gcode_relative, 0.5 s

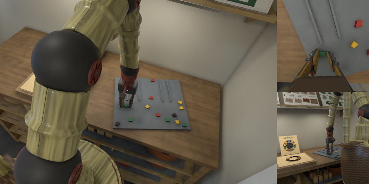R 542 99 917, 1 0 -100, 27 -96 0, 32. Base. Camera -10 -185 1768, 60 24 -76, 49 -86 11

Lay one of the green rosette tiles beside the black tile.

G91 G1 X0.1 Y-0.1 Z-0.4 A-0.1 B0.1 C-0.5 S17.9
